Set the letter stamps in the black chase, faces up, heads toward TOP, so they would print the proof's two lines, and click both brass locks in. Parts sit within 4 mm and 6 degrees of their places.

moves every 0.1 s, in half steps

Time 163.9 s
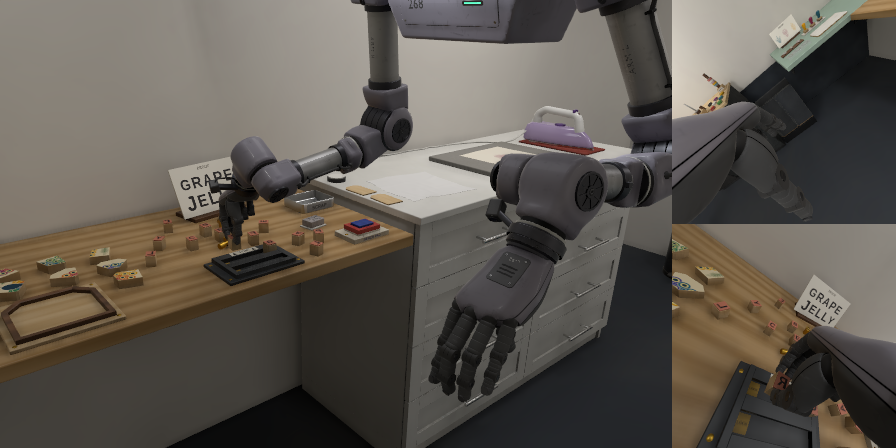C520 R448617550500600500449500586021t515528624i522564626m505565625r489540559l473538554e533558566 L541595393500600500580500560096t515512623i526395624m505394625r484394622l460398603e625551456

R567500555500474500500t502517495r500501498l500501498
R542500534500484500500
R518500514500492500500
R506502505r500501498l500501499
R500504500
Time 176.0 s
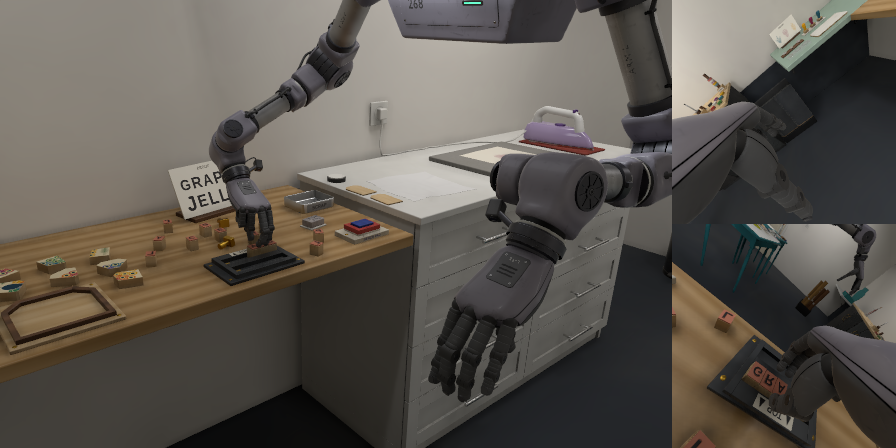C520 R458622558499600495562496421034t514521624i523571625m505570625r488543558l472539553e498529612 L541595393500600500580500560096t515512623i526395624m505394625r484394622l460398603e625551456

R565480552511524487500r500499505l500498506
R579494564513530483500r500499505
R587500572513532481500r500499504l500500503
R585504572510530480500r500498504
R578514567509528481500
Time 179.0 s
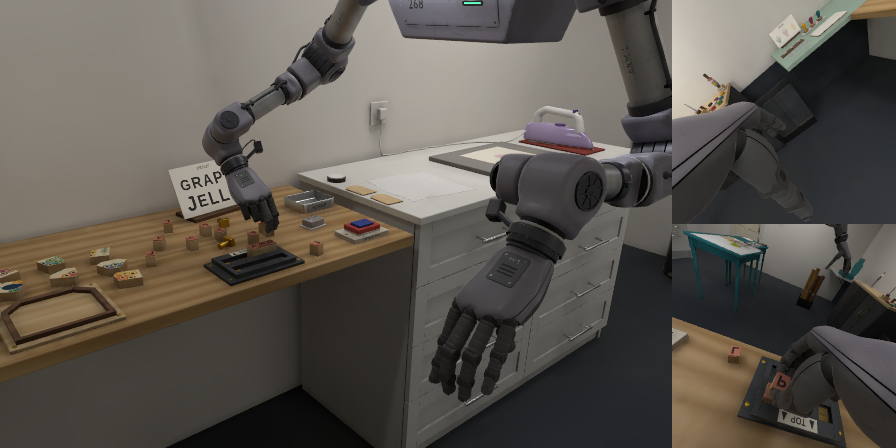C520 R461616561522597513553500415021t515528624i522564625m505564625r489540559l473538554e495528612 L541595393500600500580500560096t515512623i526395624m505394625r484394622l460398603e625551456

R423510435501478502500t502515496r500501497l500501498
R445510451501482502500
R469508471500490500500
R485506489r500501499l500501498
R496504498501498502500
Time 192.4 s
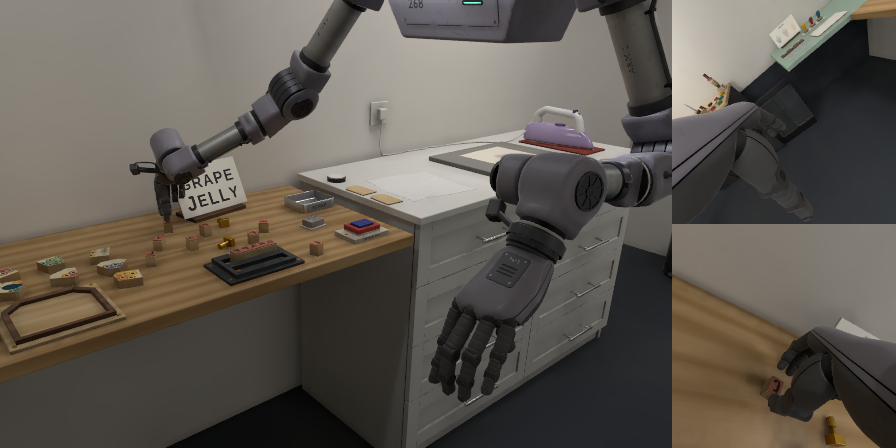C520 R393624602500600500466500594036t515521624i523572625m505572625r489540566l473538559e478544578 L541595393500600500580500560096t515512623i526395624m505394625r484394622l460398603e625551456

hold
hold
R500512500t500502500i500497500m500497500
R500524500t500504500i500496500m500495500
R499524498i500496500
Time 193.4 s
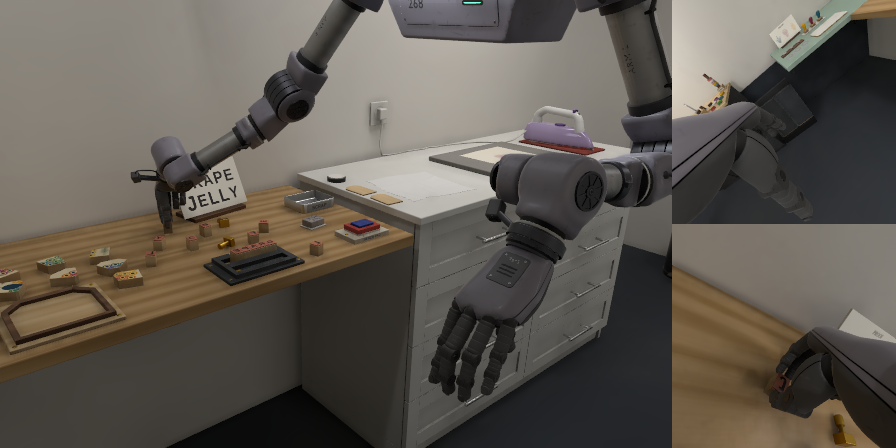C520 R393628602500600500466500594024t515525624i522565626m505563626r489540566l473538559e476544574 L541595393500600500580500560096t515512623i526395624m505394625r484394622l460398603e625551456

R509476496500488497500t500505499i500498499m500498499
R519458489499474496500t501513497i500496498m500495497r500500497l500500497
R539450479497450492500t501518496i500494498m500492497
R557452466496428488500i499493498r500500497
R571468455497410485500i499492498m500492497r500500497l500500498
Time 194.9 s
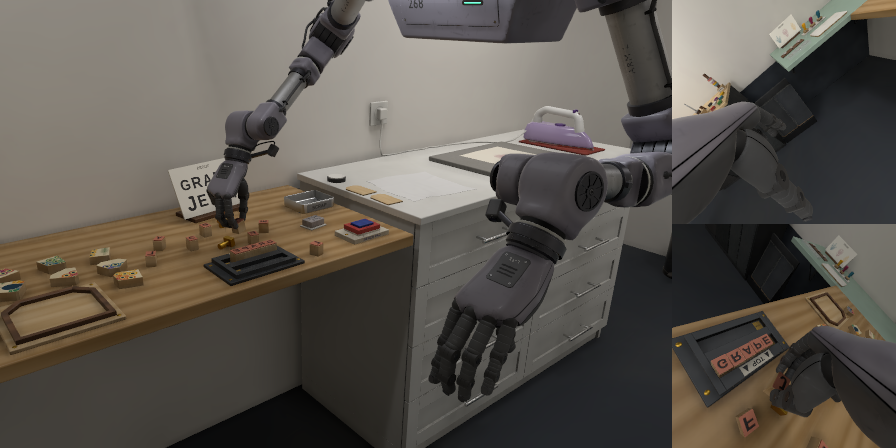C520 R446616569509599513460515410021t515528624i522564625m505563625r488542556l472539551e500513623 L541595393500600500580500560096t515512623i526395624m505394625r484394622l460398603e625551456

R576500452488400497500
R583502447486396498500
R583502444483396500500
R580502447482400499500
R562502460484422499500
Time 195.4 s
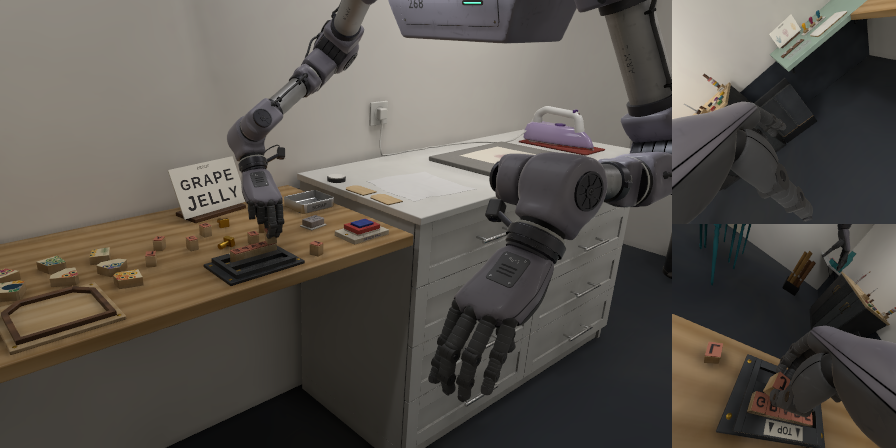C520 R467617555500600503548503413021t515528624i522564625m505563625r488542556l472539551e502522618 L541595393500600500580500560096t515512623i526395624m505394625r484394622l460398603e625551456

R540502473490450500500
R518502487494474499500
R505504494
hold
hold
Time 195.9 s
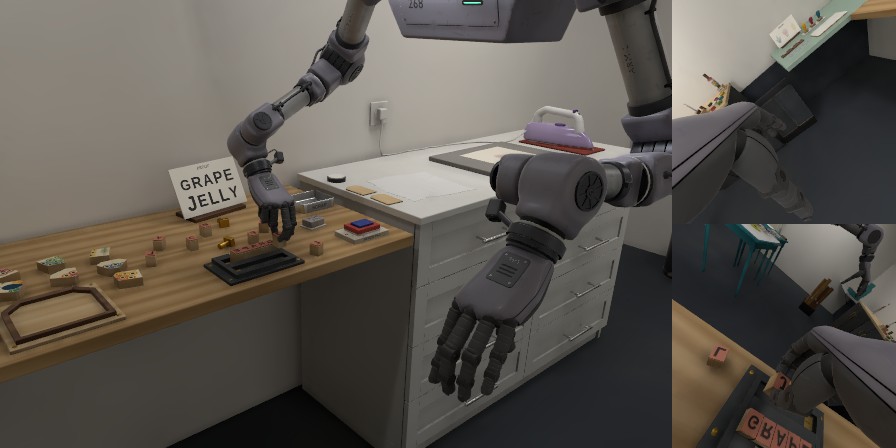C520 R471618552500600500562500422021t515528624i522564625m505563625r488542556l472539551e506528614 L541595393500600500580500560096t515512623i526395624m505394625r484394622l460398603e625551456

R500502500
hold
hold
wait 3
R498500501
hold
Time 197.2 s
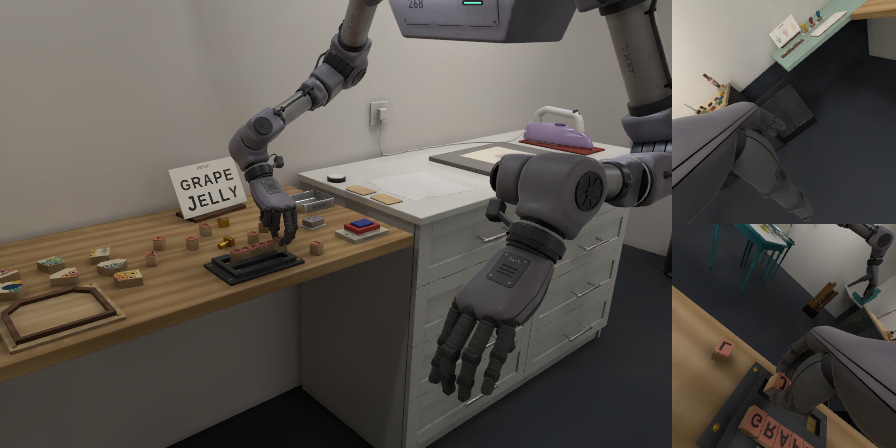C520 R472621553498600498567500426021t515528624i522564625m505563625r488542556l472539551e508531613 L541595393500600500580500560096t515512623i526395624m505394625r484394622l460398603e625551456

R503520500
R501516502
R501516502
R501514502
R501512502
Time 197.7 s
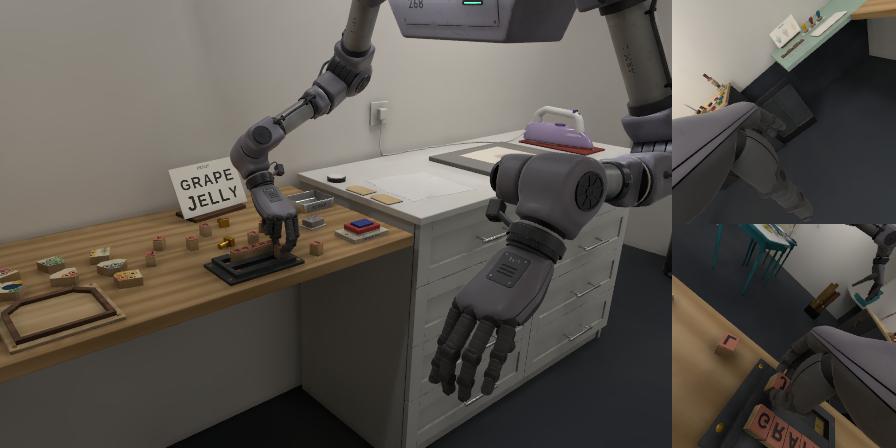C520 R472625553498600498567500426021t515528624i522564625m505563625r488542556l472539551e510535609 L541595393500600500580500560096t515512623i526395624m505394625r484394622l460398603e625551456

R502506503
R501502502
hold
hold
R501502502t500508498i500496499m500496498
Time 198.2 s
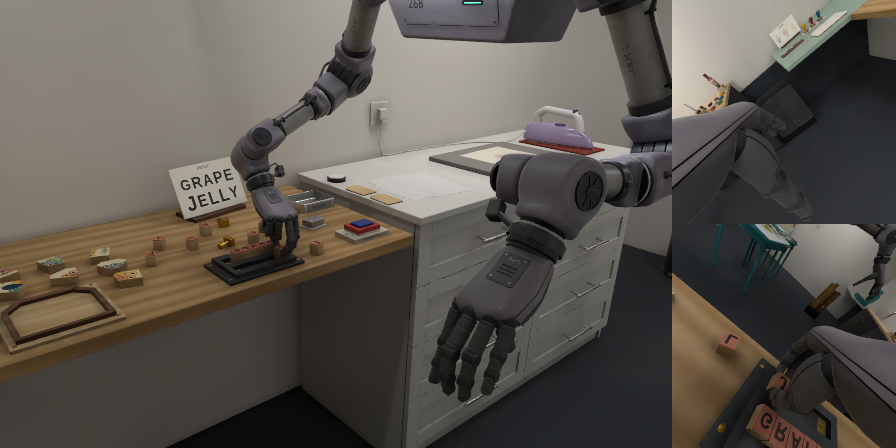C520 R472626553498600498567500426021t515528624i522564625m505563625r488542556l472539551e511535609 L541595393500600500580500560096t515512623i526395624m505394625r484394622l460398603e625551456

R501504502t500501500i500499500m500499500
Rt500499500i500501500m500501500
hold
Rt500499500i500501500m500501500
R500498500i500501500m500501500
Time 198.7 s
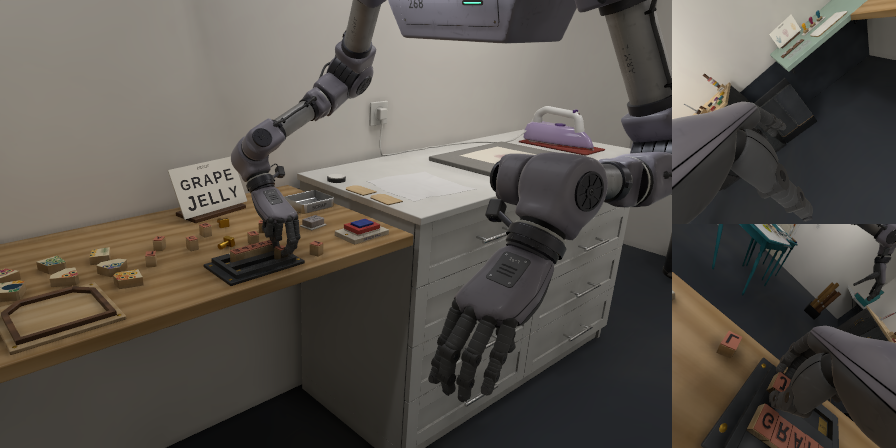C520 R472626554498600498567500426025t515525624i522566625m505565625r488542556l472539551e511535608 L541595393500600500580500560096t515512623i526395624m505394625r484394622l460398603e625551456

R500486503501502502500t500495500i501505500m500506500
R499470508506508501500t500495500i501506500m500508500r500498504l500499504
R493462528516526501500t500496500m500506500r500499505l500498506
R486462545527548503500t500499500r500499505l500499507
R482472563535570507500r500499506l500499505
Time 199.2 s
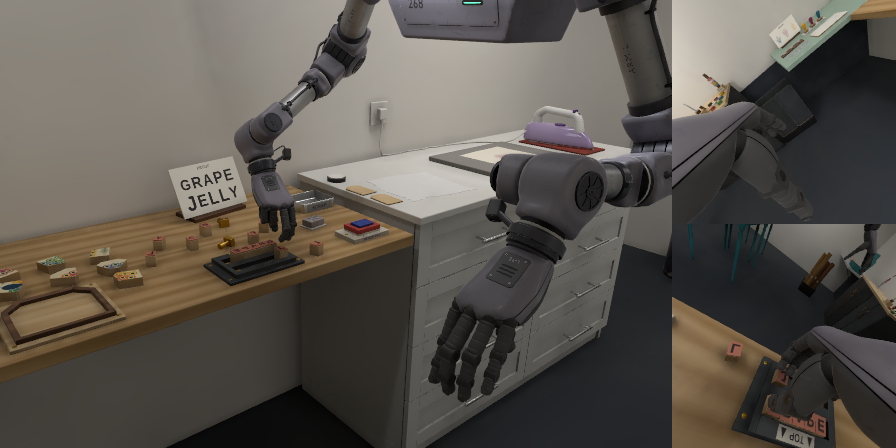C520 R470618562497599514545514412036t515521624i523572625m505572625r489541561l473538557e507524618 L541595393500600500580500560096t515512623i526395624m505394625r484394622l460398603e625551456

R479484573538586512500
R479494573533590518500
R478496571528592524500l500500501
R476498569521590529500r500500501
R475500570516592535500
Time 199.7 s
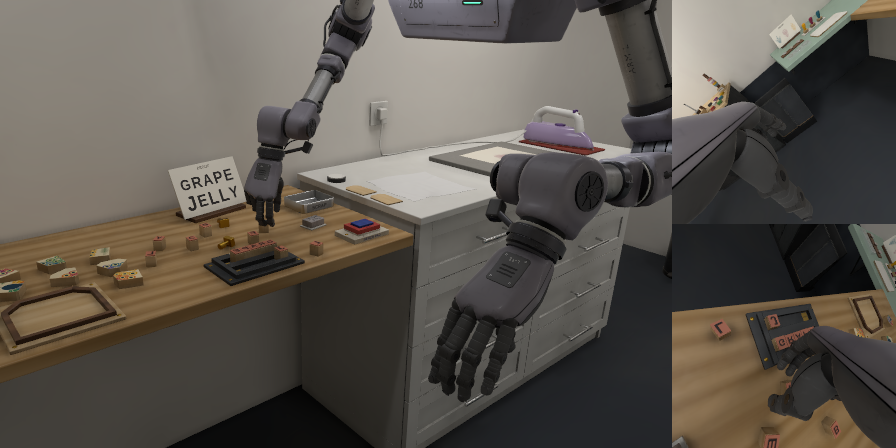C520 R464616582504592540463538415036t515521624i523572625m505572625r489540566l473537559e511509627 L541595393500600500580500560096t515512623i526395624m505394625r484394622l460398603e625551456

R476504565508588539500
R476506565502586540500
R478510558497576540500
R479512553491570539500
R483520545486562532500
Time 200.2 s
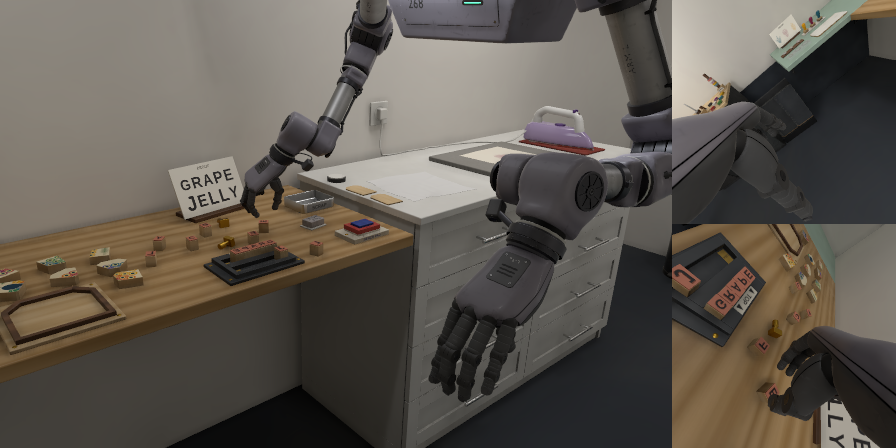C520 R458618597500594535407513465036t515521624i523572625m505572625r489540566l473537560e524512626 L541595393500600500580500560096t515512623i526395624m505394625r484394622l460398603e625551456

R485528541483554525500
R491528531486540518500
R497522520488526511500
R499514508494514505500
R498506504
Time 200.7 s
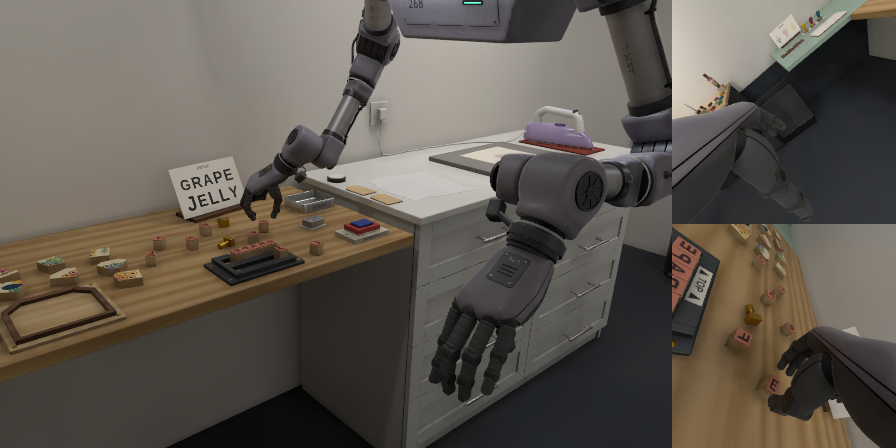C520 R456624602498597525400500491036t515521624i523572625m505572625r489540566l473537560e529518622 L541595393500600500580500560096t515512623i526395624m505394625r484394622l460398603e625551456

hold
hold
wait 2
R500514500t500503500i500498500m500497500
R500528500t500505500i500495500m500495500
R502526499t500505500m500495500
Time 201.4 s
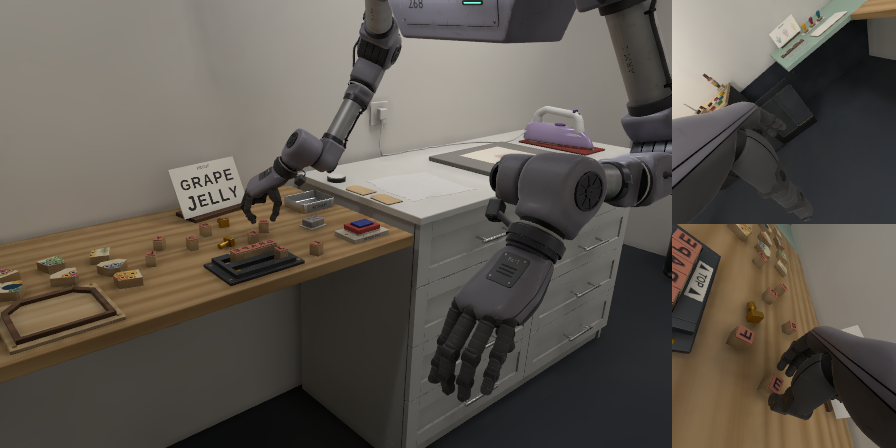C520 R456627602498597526400500491032t515523624i523570625m505570625r489540566l473537560e530521620 L541595393500600500580500560096t515512623i526395624m505394625r484394622l460398603e625551456

R500516500t500504500i500495500m500495500
R500508500t500504500i500495500m500495500
Rt500504500i500495500m500495500
R500498500t501500500i500499500m500499500
R500492500500498500500t501507498i500498499m500497498r500500499l500500499
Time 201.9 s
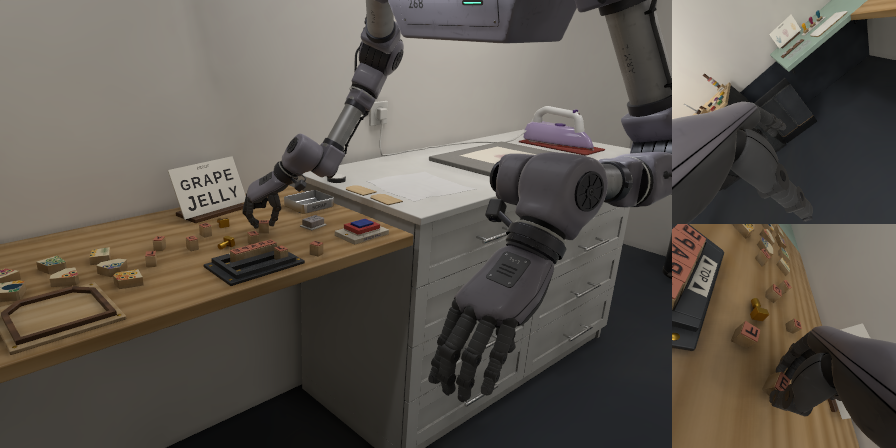C520 R456629602498597525400500491024t515526625i522565626m505564626r489540566l473537560e530523619 L541595393500600500580500560096t515512623i526395624m505394625r484394622l460398603e625551456

R499476496503492498500t501514496i500495498m500495497r500500497l500500497
R499458486506484495500t501518495i499492498m500493497
R503446470512466489500r500500497
R505448456515448484500i499491497m500492497r500500497l500500498
R508468447515436479500i499491497l500500498
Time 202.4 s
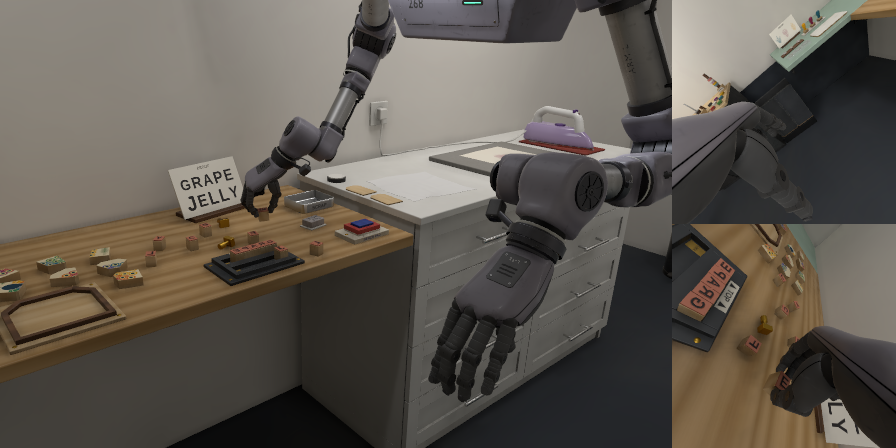C520 R457618596498594533406509466021t515528624i522565625m505564625r489540562l473537556e525513625 L541595393500600500580500560096t515512623i526395624m505394625r484394622l460398603e625551456

R511486440512426476500r500500497l500500498
R514494438507420475500r500501497l500500498
R514496438502420476500
R514498438497420482500r500501497l500501498
R516498434493416483500
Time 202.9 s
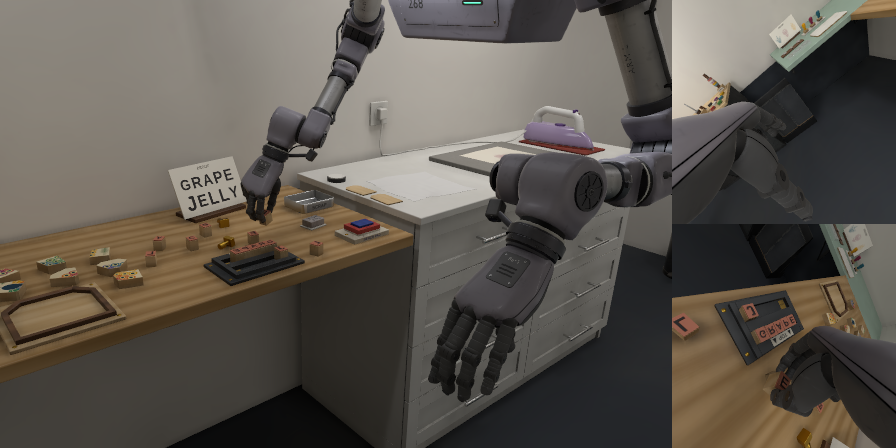C520 R460616580491594534455527415021t515528624i522564625m505564625r488541558l473538554e518511626 L541595393500600500580500560096t515512623i526395624m505394625r484394622l460398603e625551456

R518500433488418487500
R516502431483416490500r500501499l500501498
R519504431480416493500
R520506429475414496500
R519506424468414501500
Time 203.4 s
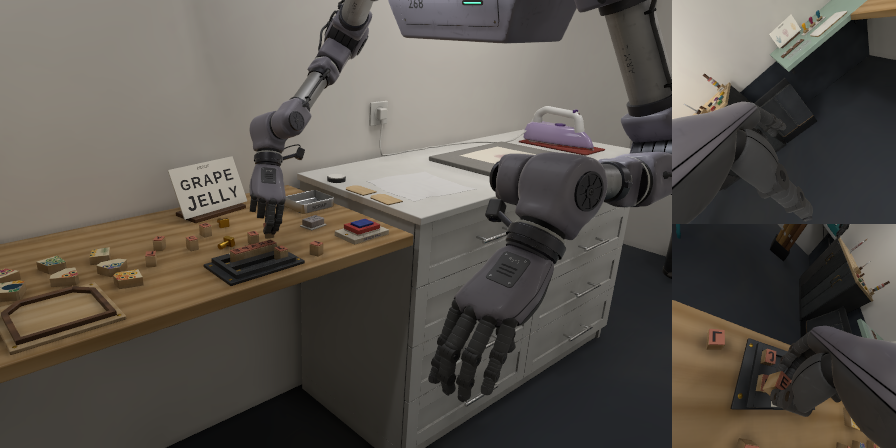C520 R465617560481598508530513406021t515528624i522564625m505564625r488542556l472539551e508515624 L541595393500600500580500560096t515512623i526395624m505394625r484394622l460398603e625551456

R514506435471432504500
R510504456478456504500
R505506479488476501500
hold
R498504501
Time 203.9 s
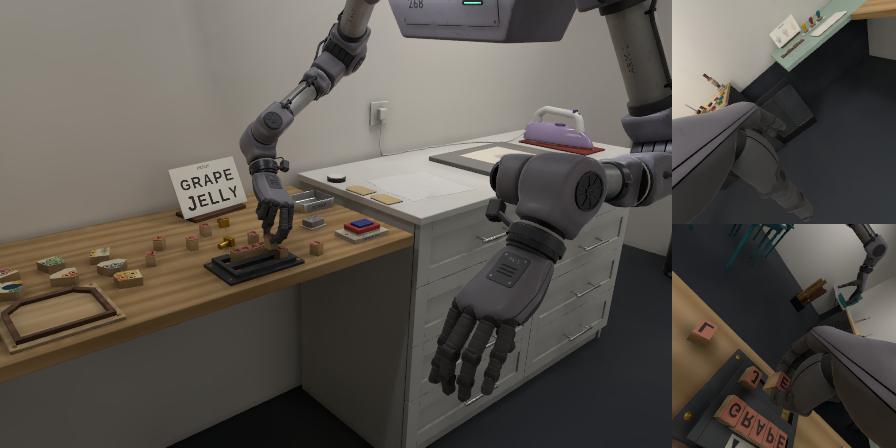C520 R467618549479596484563500422021t515528624i522564625m505564625r488542556l472539551e508523618 L541595393500600500580500560096t515512623i526395624m505394625r484394622l460398603e625551456

R500504503
hold
hold
R501514502502498499500
R505526504503496498500
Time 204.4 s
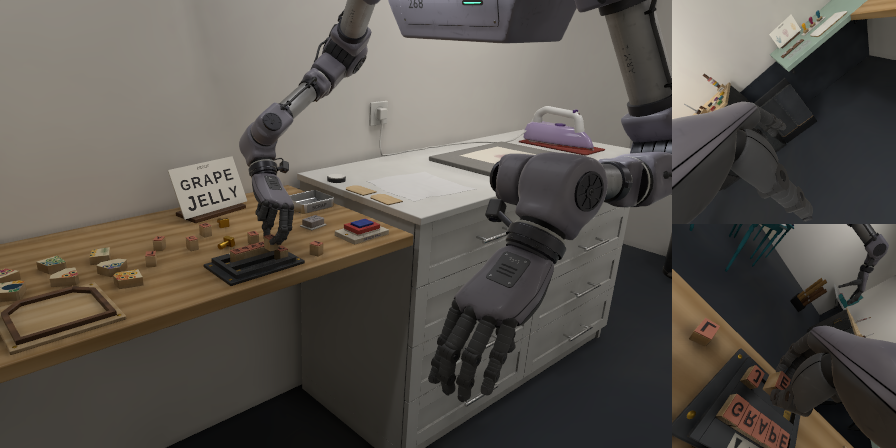C520 R467619550480597484563500422021t515528624i522564625m505564625r488542556l472539551e508525617 L541595393500600500580500560096t515512623i526395624m505394625r484394622l460398603e625551456

R504526502503496498500
R501520502
R500516503
R501514502
R503514500
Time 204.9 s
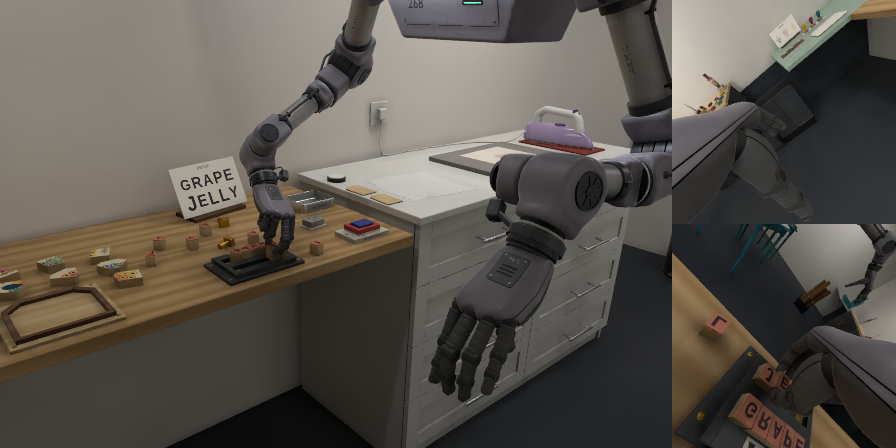C520 R468625550481597485564501424021t515528624i522564625m505564625r488542556l472539551e511531613 L541595393500600500580500560096t515512623i526395624m505394625r484394622l460398603e625551456

R503512500
hold
R501502502
hold
hold
R501502502t502512497i500494499m500494498r500501500l500501500
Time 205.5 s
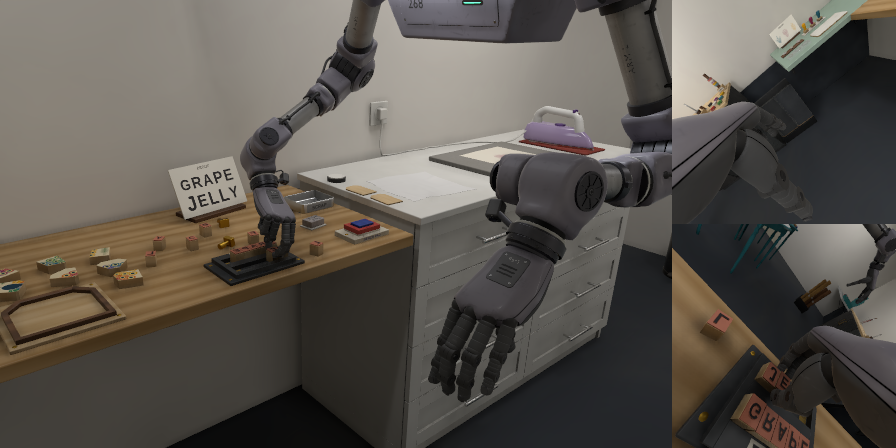C520 R468627550481597485564501424021t515528624i522564625m505564625r488542556l472539551e512532612 L541595393500600500580500560096t515512623i526395624m505394625r484394622l460398603e625551456

R502504503t501504499i500498499m500498499
R502504503t500499500i500501500m500501500r500499500l500499500
Rr500499500l500499500
Rt500499500i500501500m500501500
R500498500i500501500m500501500
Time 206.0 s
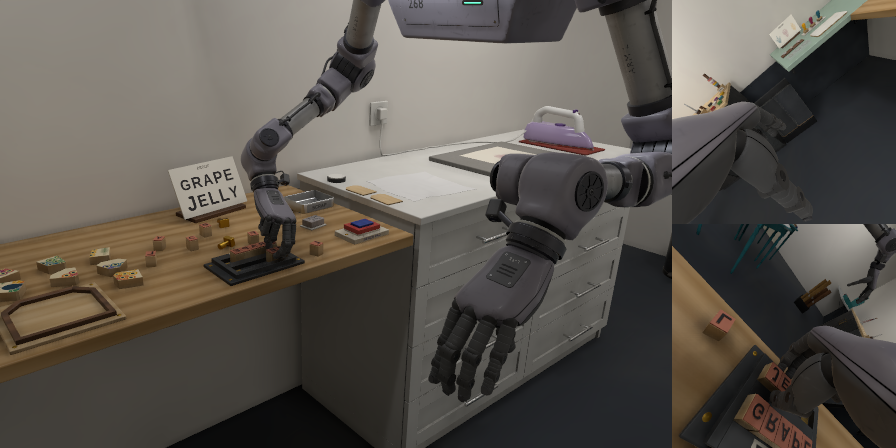C520 R468627551481597485564501423025t514526624i522566625m505566625r488542556l473539551e512532612 L541595393500600500580500560096t515512623i526395624m505394625r484394622l460398603e625551456

R503484500500498500500t500497500i500503500m500503500
R510468507502496499500t501495500i501505500m500506500r500499503l500500502
R533462525507488492500r500499505l500499505
R559468541512480486500i500503500r500499505l500499506
R582490554517472483500t500499500i500502500r500499506
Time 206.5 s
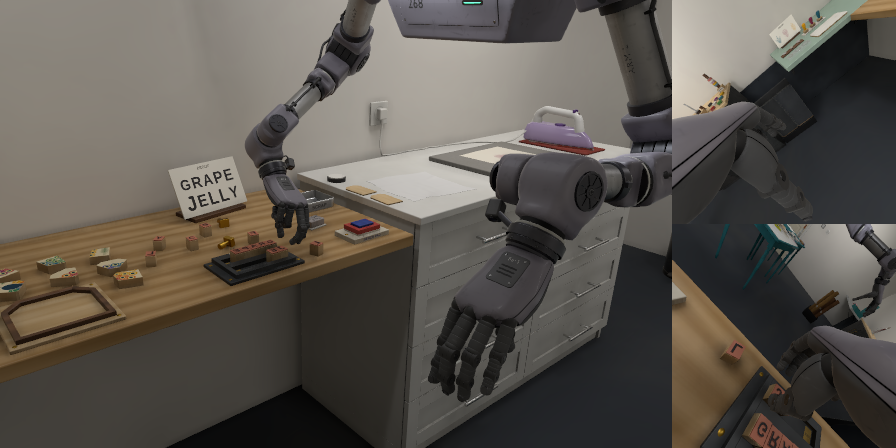C520 R476620556488599489571501429035t515521624i523571625m505572625r489541560l473538555e510523619 L541595393500600500580500560096t515512623i526395624m505394625r484394622l460398603e625551456

R587512558519470481500r500499505l500500504
R570520545515476484500
R547516530512484489500r500500502
R521510515
R505506504
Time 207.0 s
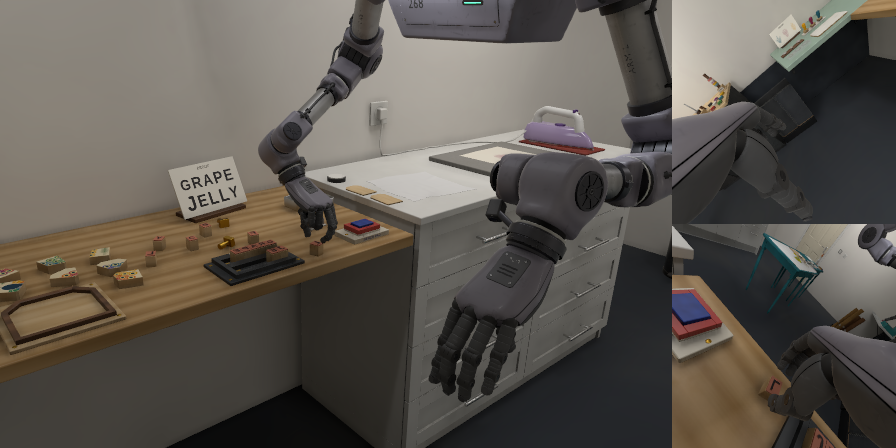C520 R492623566500600499582500443036t515521624i523572625m505572625r489540566l473538559e517525618 L541595393500600500580500560096t515512623i526395624m505394625r484394622l460398603e625551456

R500504500502500499500
hold
R500500500
hold
R500502500t500502500i500499500m500498500
R499512498t500505500i500496500m500495500
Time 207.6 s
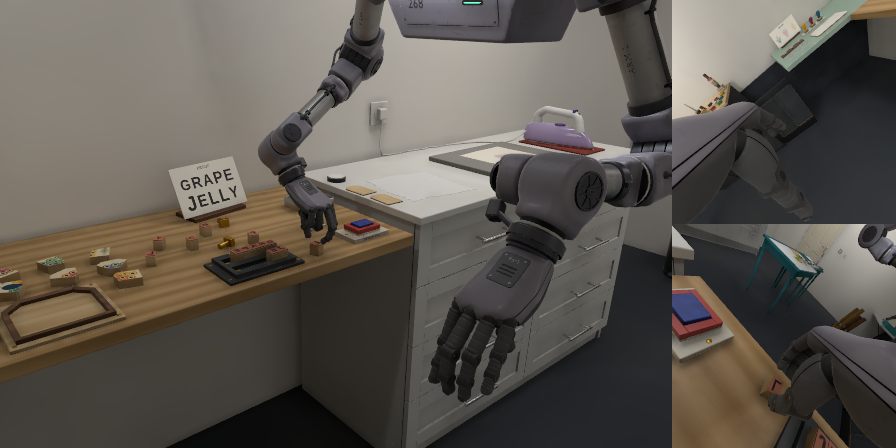C520 R492624566500600500582500443036t515521624i523572625m505572625r489540566l473538559e518526617 L541595393500600500580500560096t515512623i526395624m505394625r484394622l460398603e625551456

R499522498
R500522500t500504500i500496500m500495500
R500516500t500504500i500496500m500495500
R500508500i500496500m500495500
Rt500504500i500496500m500495500
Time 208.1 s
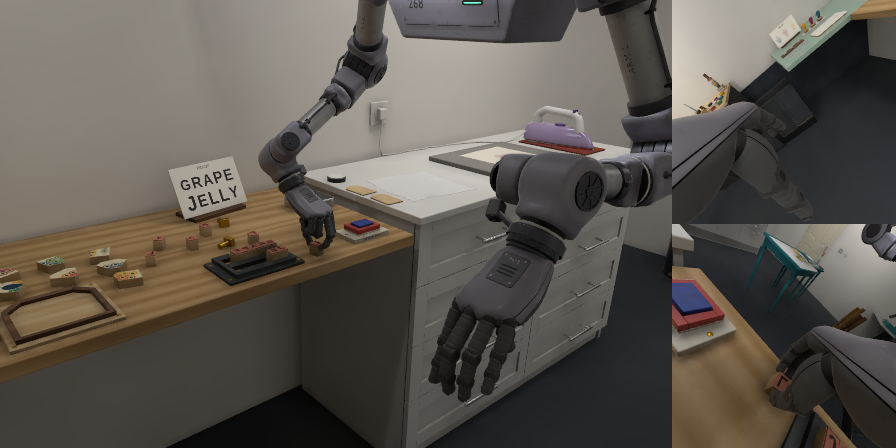C520 R492628566500600500582500443024t515527624i522566625m505564626r489540566l473538559e520530614 L541595393500600500580500560096t515512623i526395624m505394625r484394622l460398603e625551456

Rt500499500i500495500m500501500
R497494500t500506499i500498500m500497499
R486476491500504500500t501513496i500496498m500494497r500500497l500500498
R466456478500510500500t502520494i500494497m500491496
R437444457500518500500t502518495i499493498r500500497l500500497
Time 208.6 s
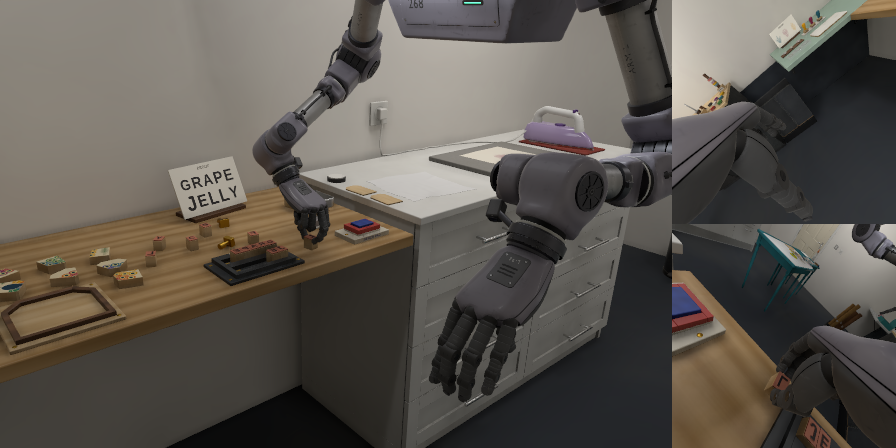C520 R487622563500600500579500439021t515529624i522565625m505564625r489540563l473538557e516527616 L541595393500600500580500560096t515512623i526395624m505394625r484394622l460398603e625551456

R414442439500526500500i499491498m500491497r500500497
R401466429500530500500l500500498
R404496434500528500500r500500497l500500498
R429508448498520501500
R456508467498512501500r500501497l500501498
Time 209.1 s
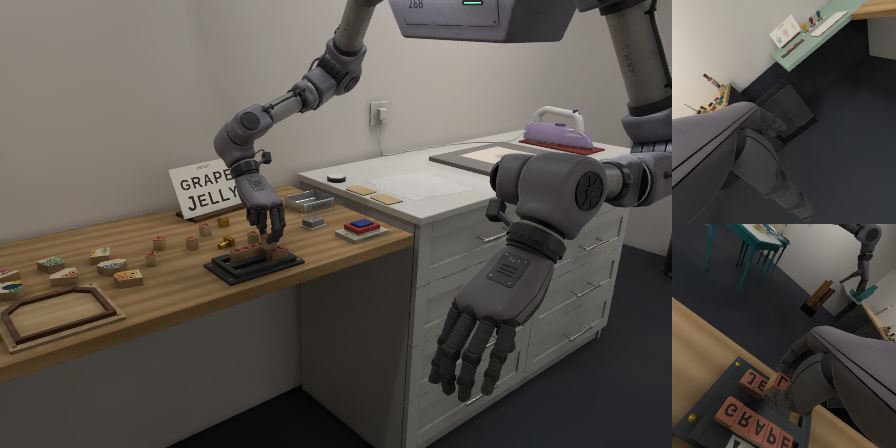C520 R464617547500600500564500423021t515528624i522565625m505564626r489540559l473538554e504534609 L541595392500600500580500560096t515512623i526395624m505394625r484394622l460398603e625551456

R478506487500506500500
hold
R500502500r500501498l500501498
R501504502
hold
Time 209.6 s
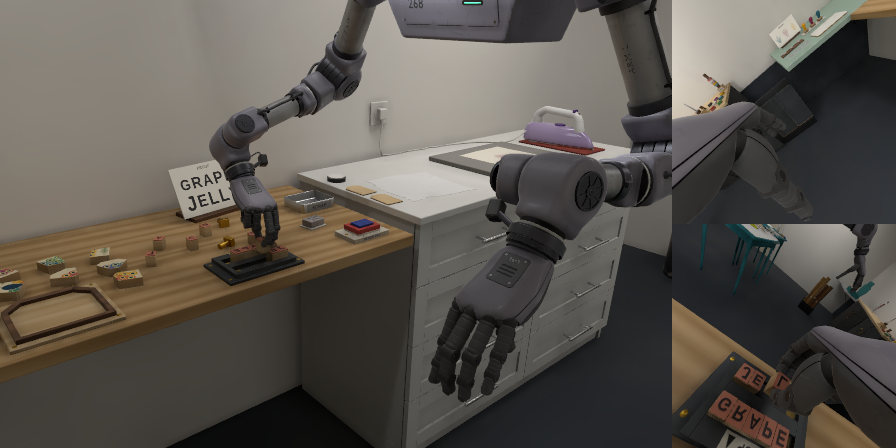C520 R462618546500600500563500422021t515528624i522565625m505564626r488542556l472540552e504536606 L541595393500600500580500560096t515512623i526395624m505394625r484394622l460398603e625551456

Rr500502499l500501499
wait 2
R501510502498492501500
R502522503497486500500
R503524500497490500500
R503520500
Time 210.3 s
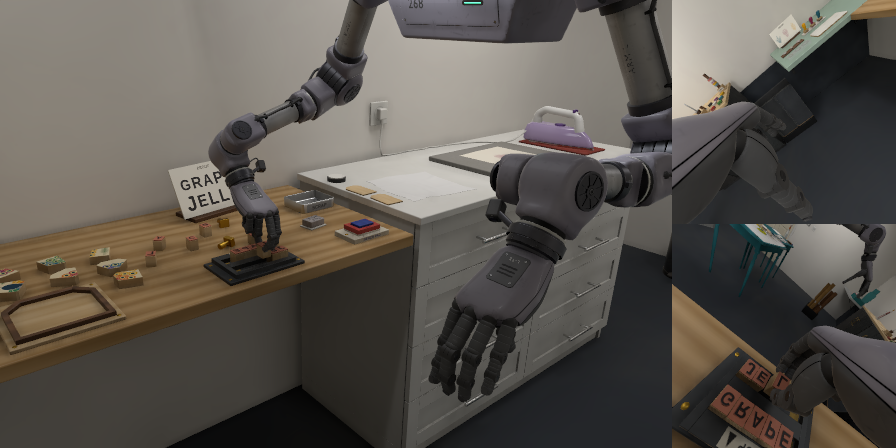C520 R463621546500600498567499426021t515528624i522565625m505564626r488543555l472540551e504540603 L541595393500600500580500560096t515512623i526395624m505394625r484394622l460398603e625551456

R501516502
R501514502
R501514502
R504512502
R503508500
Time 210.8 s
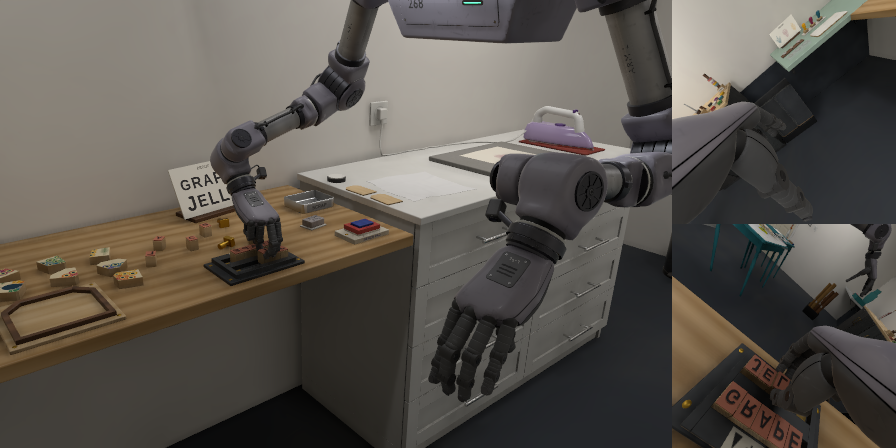C520 R463625546500600498568499426021t515528624i522565625m505564626r488543555l472540551e506542600 L541595393500600500580500560096t515512623i526395624m505394625r484394622l460398603e625551456

hold
hold
hold
R501502502t501509498i500496499m500495498
R501504502t499500500i500499500m500499500
Rt500499500i500501500m500501500
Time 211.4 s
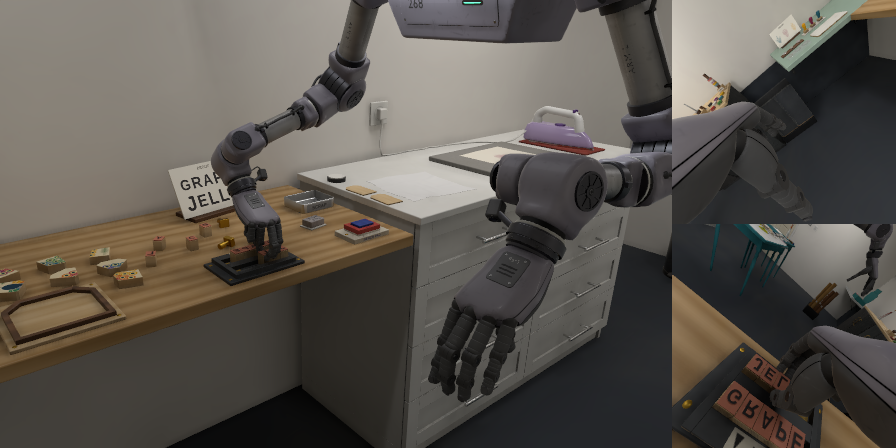C520 R463626546500600498568499426023t514527624i522565625m505564626r488543555l472540551e506542600 L541595393500600500580500560096t515512623i526395624m505394625r484394622l460398603e625551456

Ri500501500
Rt501500500i500501500m500501500
R498498501t501500500i500502500m500502500
R496486501t500496500i500505500m500506500
R488470501500502500500t500494500i501506500m500507500r500498504l500498504
R464464502498508501500t500495500r500497506l500499504
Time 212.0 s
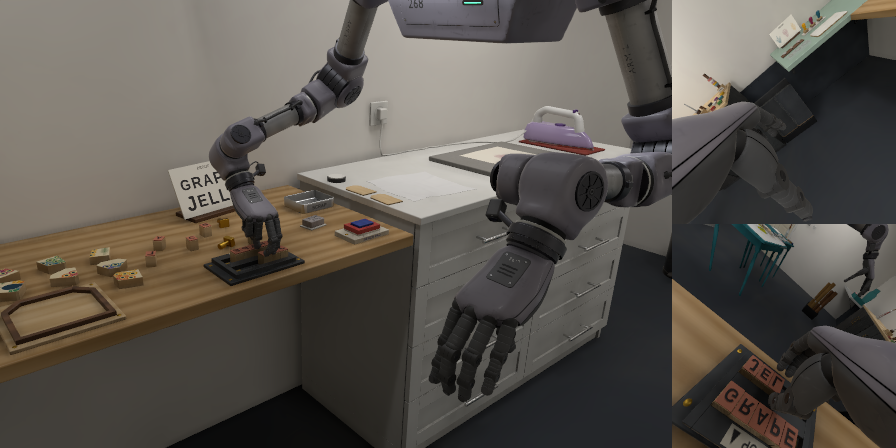C520 R462622547500600498567499425034t515522624i523571625m505571626r488542557l472539553e505540602 L541595393500600500580500560096t515512623i526395624m505394625r484394622l460398603e625551456

R438466503498514504500t500498500i500502500r500499506l500499504
R408480506498522504500m500501499r500499506l500499504
R388494505496526505500r500499505l500499504
R376500504495528506500l500499504
R376500506498530507500
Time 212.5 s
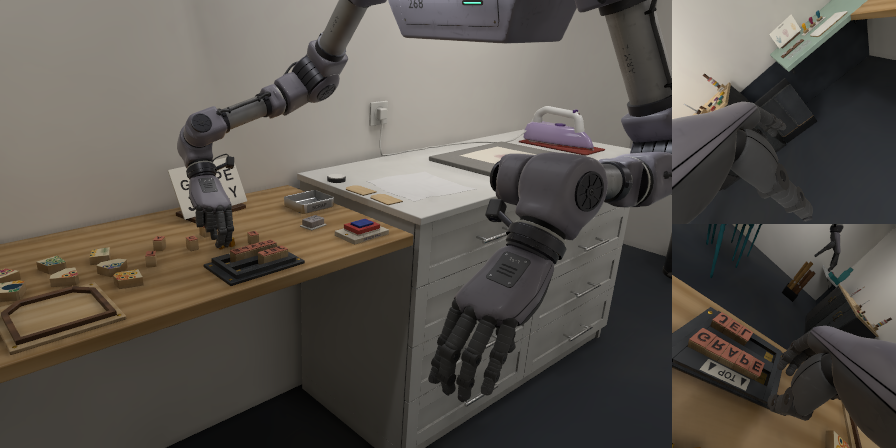C520 R434619548495600496549499413037t515521624i523572625m505573625r489540565l473538559e490537600 L541595393500600500580500560096t515512623i526395624m505394625r484394622l460398603e625551456

R373500506499530508500r500500501
R375504505499530508500
R385514505499528508500
R399522504499524508500
R427522501500518507500
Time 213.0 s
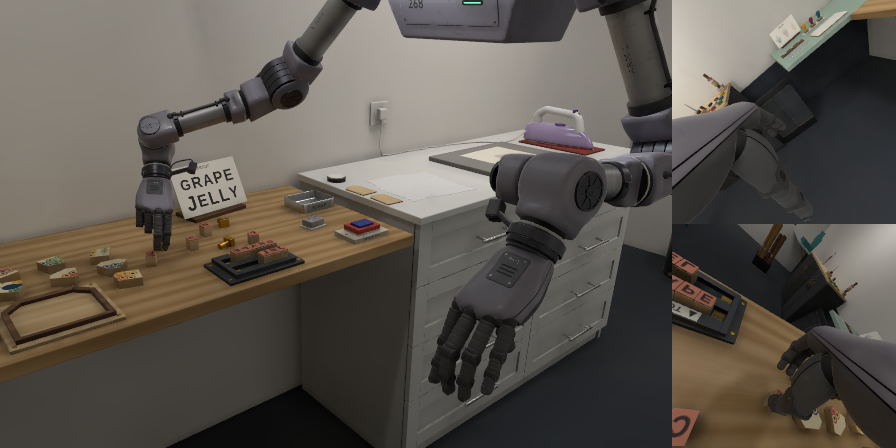C520 R403622549488599496525499403037t515521624i523572625m505573625r489540566l473538560e473538582 L541595393500600500580500560096t515512623i526395624m505394625r484394622l460398603e625551456

R453516500501512504500
R478512501
hold
hold
hold
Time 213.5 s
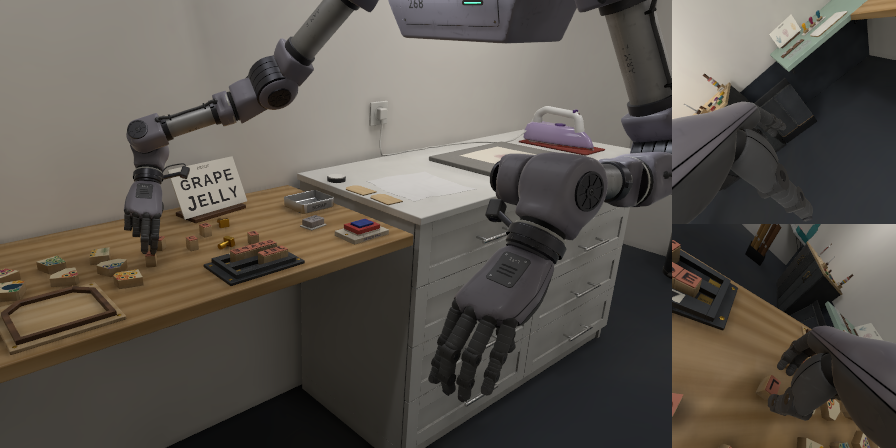C520 R399623549486599497522500402037t515521624i523572625m505573625r489540566l473538560e467537575 L541595393500600500580500560096t515512623i526395624m505394625r484394622l460398603e625551456

hold
R500516500t500502500i500498500m500499500
R500528500t500505500i499495500m500496500
R500526497t500505500
R500516500t500505500i499495500m500496500
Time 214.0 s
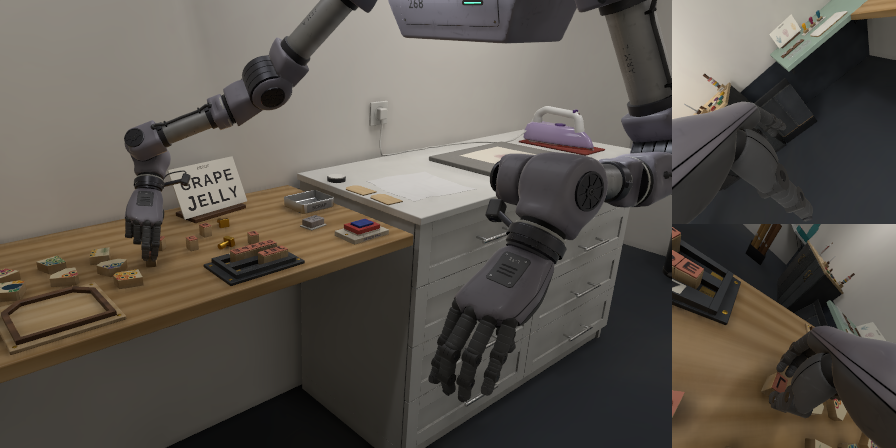C520 R399628549486599496522499402028t515525624i522568625m505569625r489540566l473538560e464537570 L541595393500600500580500560096t515512623i526395624m505394625r484394622l460398603e625551456

Rt500504500i499494500m500496500
R500502500t500504500m500496500
R500498500t500499500i500499500m500496501
R503494500m500496500
R514476499500496500500t501504499i500496499m500499500
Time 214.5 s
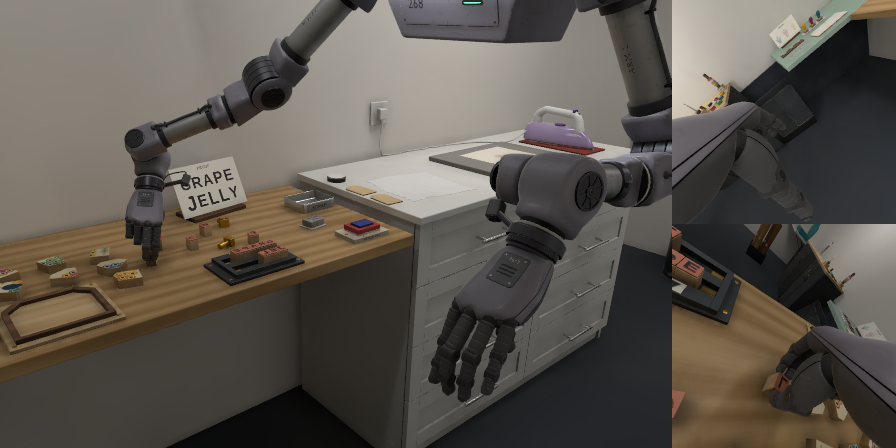C520 R399628549486599497522500402025t515525625i522565626m505564626r489540566l473538560e464537570 L541595393500600500580500560096t515512623i526395624m505394625r484394622l460398603e625551456

R533460498500492500500t501513497i499493498m500498498r500500498l500500498
R565452494500486500500t501519495i499490497m500495497r500500497
R593454489500480500500t501519495i499490497m500493497l500500497
R615470485499476498500t502518495r500500497
R627490484499472498500r500500497l500500498
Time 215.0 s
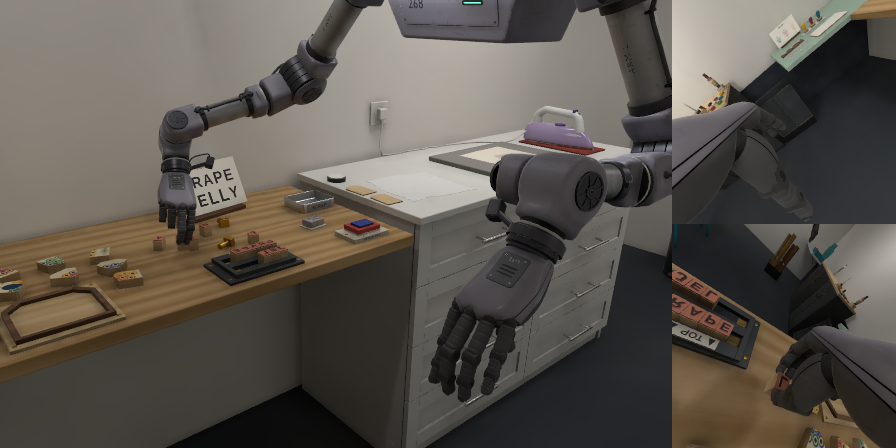C520 R421617547487599495538501408021t514528624i522564625m505565625r489540562l473538557e483538594 L541595393500600500580500560096t515512623i526395624m505394625r484394622l460398603e625551456

R633500485499470498500l500500498
R630502484499472498500r500500497l500500498
R621500486499474498500
R612500487499476498500t503517495r500501497l500501498
R585500490499482498500
